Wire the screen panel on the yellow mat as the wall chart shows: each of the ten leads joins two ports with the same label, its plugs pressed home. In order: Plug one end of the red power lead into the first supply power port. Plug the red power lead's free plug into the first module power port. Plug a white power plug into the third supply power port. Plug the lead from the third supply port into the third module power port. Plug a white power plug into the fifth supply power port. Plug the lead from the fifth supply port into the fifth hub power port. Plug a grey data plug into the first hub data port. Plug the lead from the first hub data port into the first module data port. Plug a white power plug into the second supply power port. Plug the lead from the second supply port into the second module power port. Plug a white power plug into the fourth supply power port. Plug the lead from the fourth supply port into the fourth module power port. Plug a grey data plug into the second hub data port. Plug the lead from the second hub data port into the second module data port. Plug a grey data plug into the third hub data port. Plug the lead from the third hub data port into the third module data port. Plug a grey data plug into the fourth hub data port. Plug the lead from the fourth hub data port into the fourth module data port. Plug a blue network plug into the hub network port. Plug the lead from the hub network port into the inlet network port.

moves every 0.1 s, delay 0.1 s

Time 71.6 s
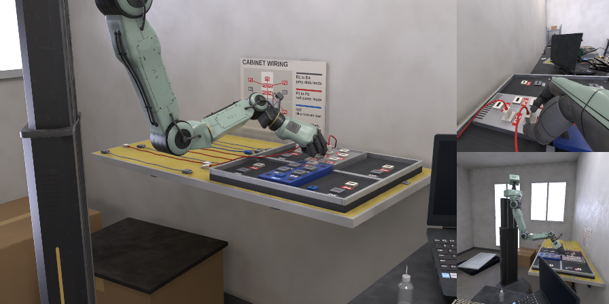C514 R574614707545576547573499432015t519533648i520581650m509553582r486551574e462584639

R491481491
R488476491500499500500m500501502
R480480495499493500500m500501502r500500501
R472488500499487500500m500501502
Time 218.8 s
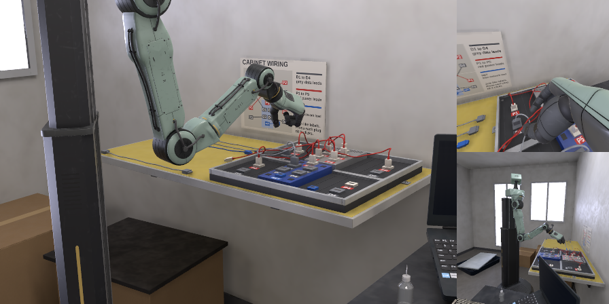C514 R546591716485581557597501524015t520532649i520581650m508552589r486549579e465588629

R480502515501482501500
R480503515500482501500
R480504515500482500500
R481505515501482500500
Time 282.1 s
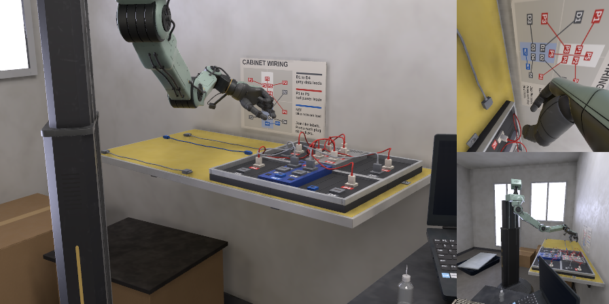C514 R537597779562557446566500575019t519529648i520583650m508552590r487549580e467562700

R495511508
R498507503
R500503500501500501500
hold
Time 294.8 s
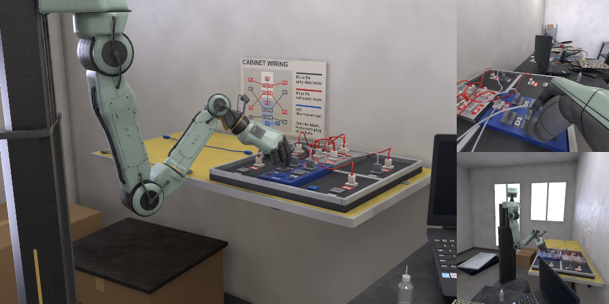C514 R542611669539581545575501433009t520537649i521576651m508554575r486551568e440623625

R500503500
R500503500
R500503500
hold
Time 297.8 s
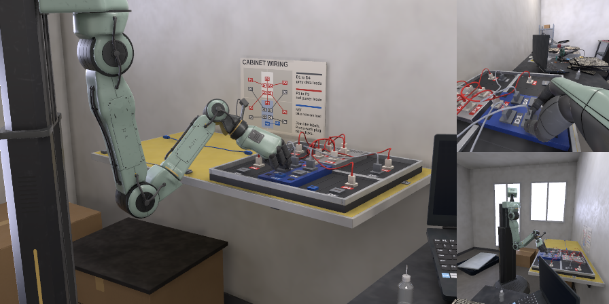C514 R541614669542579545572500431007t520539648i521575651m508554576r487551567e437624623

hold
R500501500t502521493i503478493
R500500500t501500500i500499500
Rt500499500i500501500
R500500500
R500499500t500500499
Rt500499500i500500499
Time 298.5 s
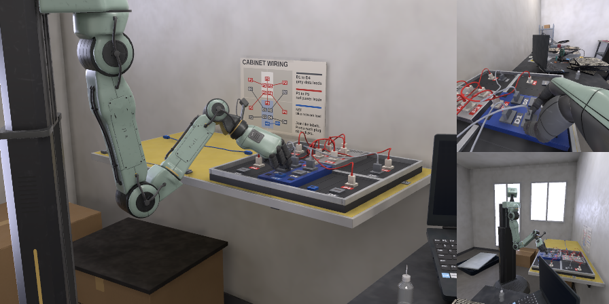C514 R541614669542579544572500431011t520536648i521578651m508554576r487551567e437624623

R500499499t500496500i499504499m500500501r500500501
Rt500492500i499507499m500501504r500498506
Rt500494500i499505499m500498508r500499506
Rt500497500i500501500m500496507r500499506
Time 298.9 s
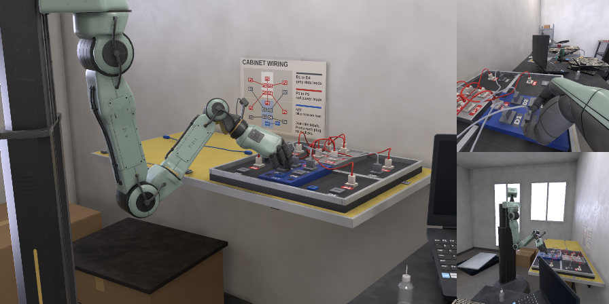C514 R541613669542579544572500431019t520531648i520583650m508555579r487550571e438624623

R499499500i500499500m500499507r500499506
R496494497m500500506r500499506
R494488494m500501504r500499504
R493479494
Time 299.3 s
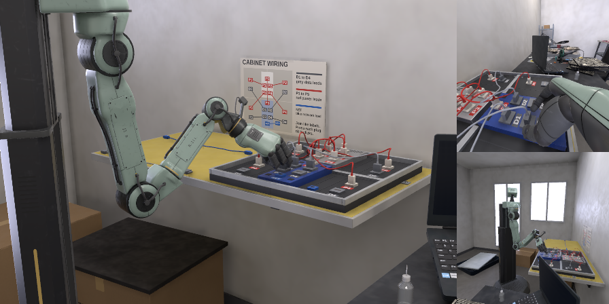C514 R540612668542579544572500431019t519529648i520583650m508552588r487549579e438624623

R492474499499499500500
R495479519496494501500
R499488539494489502500m500500501
R501493548492485503500
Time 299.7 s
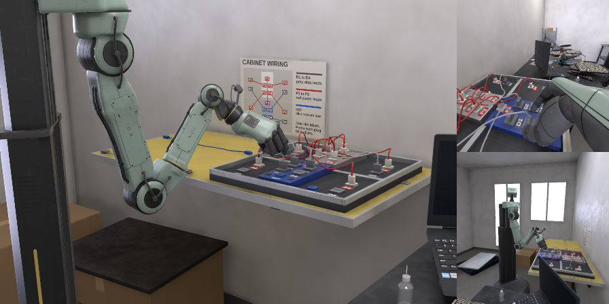C514 R537602673539581544576498435019t519529648i520583650m508552589r487548579e442623627

R501495548491484503500
R501496546491484503500
R500497545492483502500
R500498546492483502500
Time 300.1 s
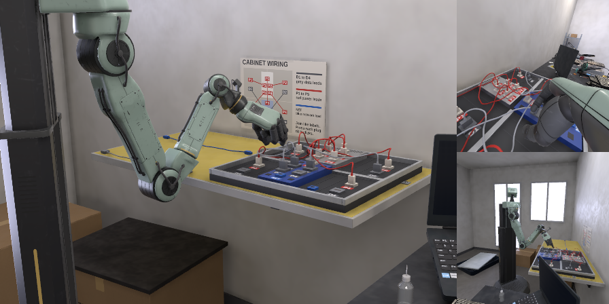C514 R537601693525588540590494456019t519529648i520583650m508552590r487548579e451618639

R501498546491483503500
R501498546491483503500
R501498546492483502500
R501498546492484502500
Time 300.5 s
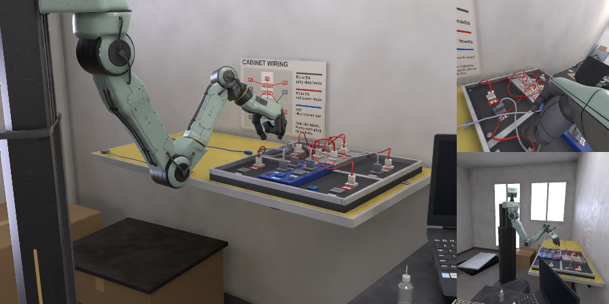C514 R537601714512594531598494481019t519529648i520583650m508552590r487548579e458612651

R501498546492484502500
R501499546491483502500
R501499546492484502500
R500498546493485502500
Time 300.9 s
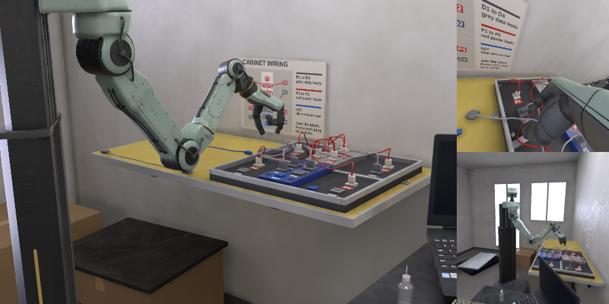C514 R537600734502598519600496507019t519529648i520583650m508552590r487548579e464603663

R500499543493486502500
R500499534496491501500
R500500525499496500500
R500501515500498500500
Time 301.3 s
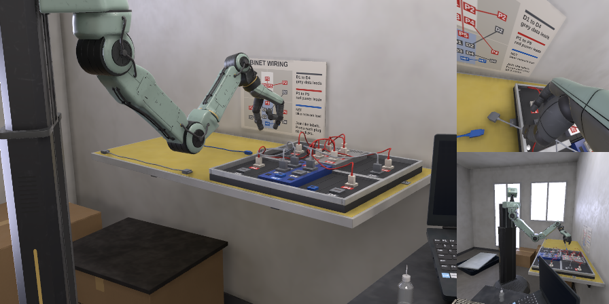C514 R536600750497599510597500524019t519529648i520583650m508552590r487548579e468593675

R501501506
R501501501
hold
hold
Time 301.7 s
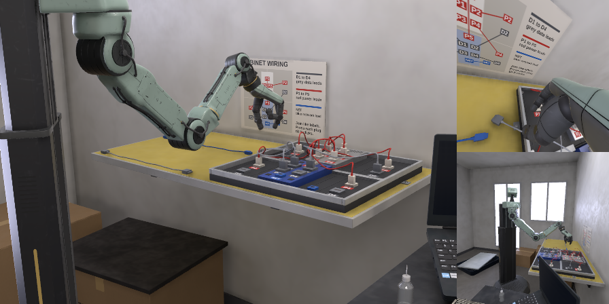C514 R536600753497599510597501525019t519529648i520583650m508552590r487548579e469590677

R500498500
R500493500e500494500
R500487500e500487499
R500481500e500481500
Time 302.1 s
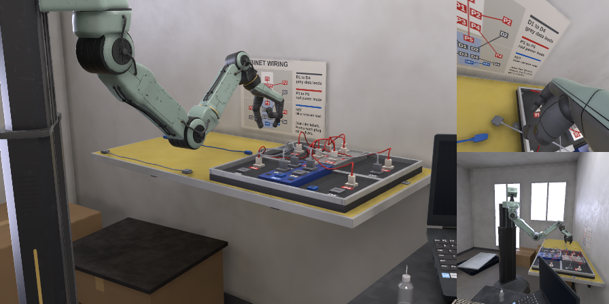C514 R536598753497599510597500525019t519529648i520583650m508552590r487548579e469590677

R500476499e501478501
R500474499e501478501
R500478500e500479501
R500480500e500480500
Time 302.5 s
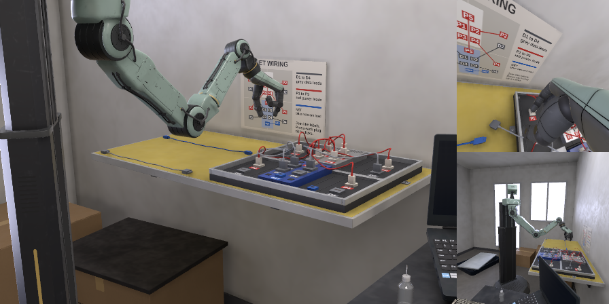C514 R536587753497599510597500525019t519529648i520583650m508552590r487548579e469580677

R500480500e500480500
R500480500e500480500
R500481500e500480500
R500481500e500481499
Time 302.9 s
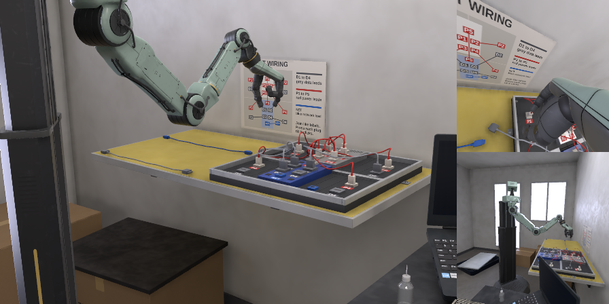C514 R536579753497599510597500525019t519529648i520583650m508552590r487548579e469571677

R500481500e500481500
R500481500e500481500
R500481500e500481500
R500482500e500481499
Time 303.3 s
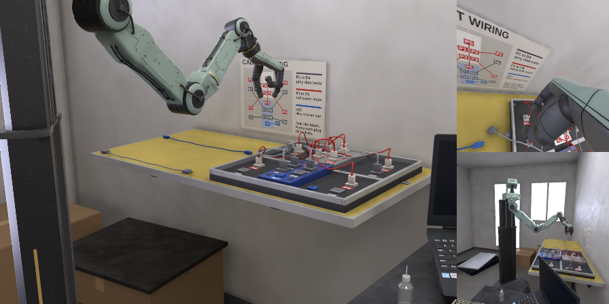C514 R536571753497599510597500525019t519529648i520583650m508552590r487548579e469563677

R500485500e499482498
R500491499e499488498
hold
hold
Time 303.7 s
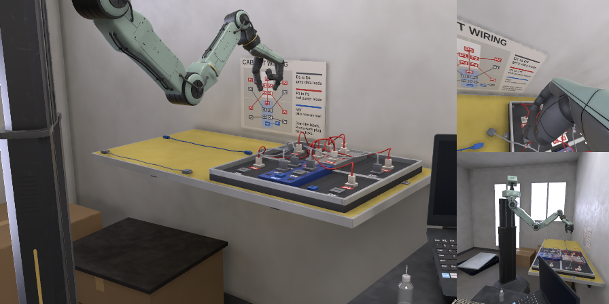C514 R536565753497599510597500525019t519529648i520583650m508552590r487548579e469555677

hold
hold
hold
R500506500
R500515500
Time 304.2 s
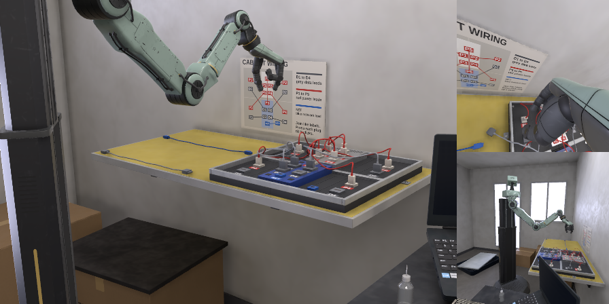C514 R536565753497599510597500525019t519529648i520583650m508552590r487548579e469555677

R500526500
R500534500
R500542499
R500545499
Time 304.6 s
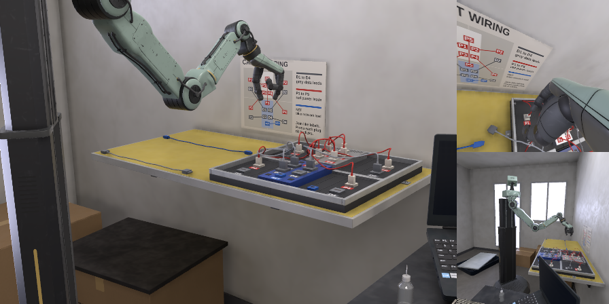C514 R536576753497599510597501525019t519529648i520583650m508552590r487548579e466559674

R500547499
R500546499
R500541500
R500535501
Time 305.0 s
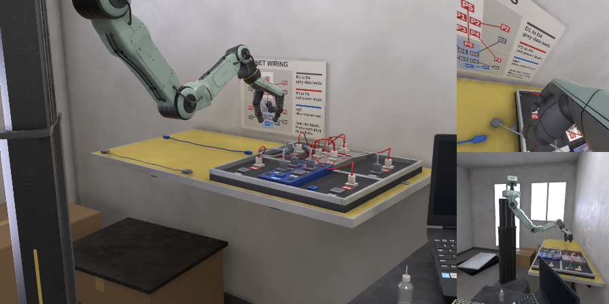C514 R536596753497599509597501525019t519529648i520583650m508552590r487548579e463565668

R500525501
R499516500
R499508500
R500503500
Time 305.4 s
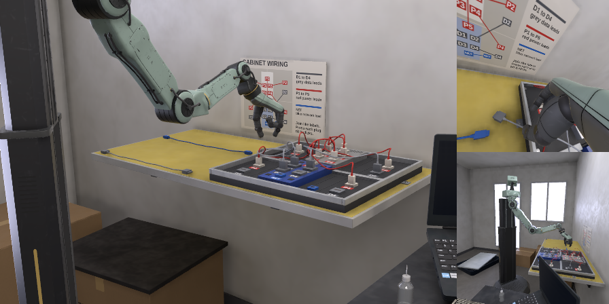C514 R536608753497599510597501525019t519529648i520583650m508552590r487548579e461567667

hold
hold
hold
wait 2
R498504505501501500500
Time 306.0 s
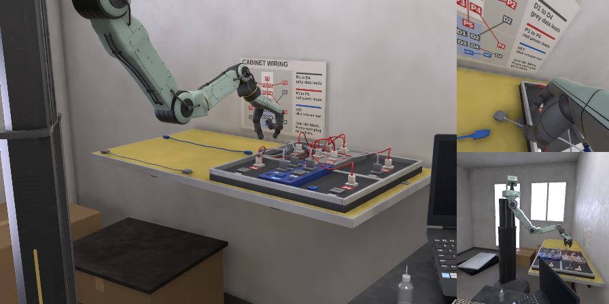C514 R536609753497599510597500525019t519529648i520583650m508552590r487548579e461568666

R497509512
R495515521503502501500
R493520527504503501500
R492525525504503501500
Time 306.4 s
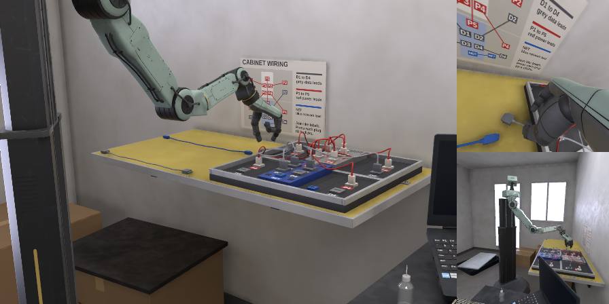C514 R535613759496599512597501523019t519529648i520583650m508552590r487548579e461566669

R494525520504503500500
R496521512
R498515504
R500510500
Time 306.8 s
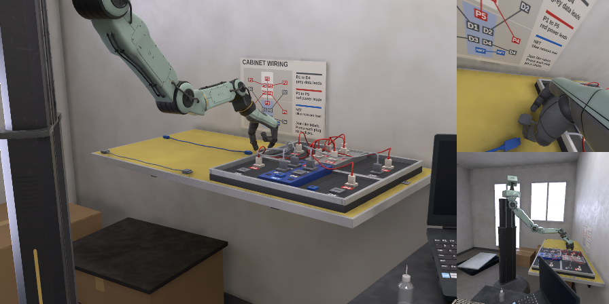C514 R532623768496599517598501520019t519529648i520583650m508552590r487548579e461562674

R500507500
hold
hold
hold
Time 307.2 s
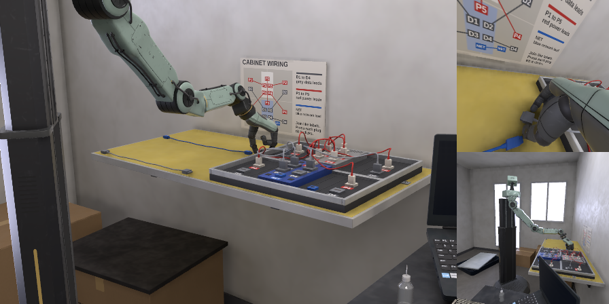C514 R532627768496598517598500520019t519529648i520583650m508552590r487548579e461561675

hold
Rt500502500i500497500
Rt500504500i500495500
hold
Rt500503500i500495500
Rt500503500i501495500
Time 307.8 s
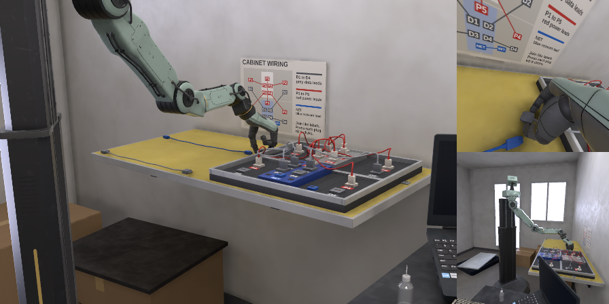C514 R532627768496598517598500520014t520533648i520579650m508552590r487548579e461561675

Ri501495500
Rt500503500i500497500
Rt500505499i500494498m500500499
Rt501511497i502488496m500500496r500500497
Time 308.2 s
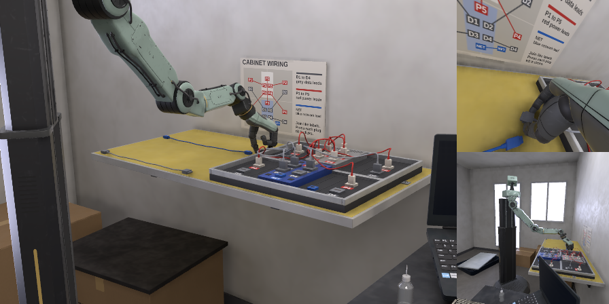C514 R532627768496598517598500520010t520534649i521576651m508552590r487548579e461561675

Rt502517495i503483494r500500496
R500497500m500500496
R500491500t501517495i502484495m500500496r500500497
R500483499500499500500m500500496r500500497
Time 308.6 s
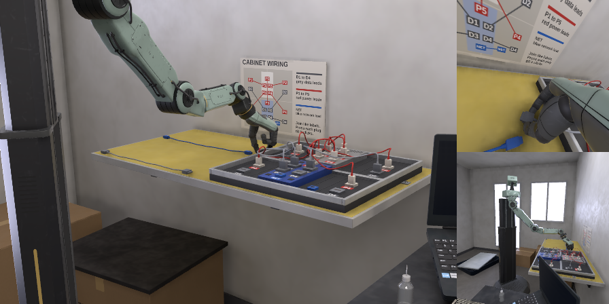C514 R532626768496598517598500520008t520536648i521574650m508552586r487548576e461561675

R499475497500498499500m500500496r500500497
R498471493499495496500t502516496i503483495m500500496r500501497
R496470488497490493500m500500496r500501497
R494473486497487491500
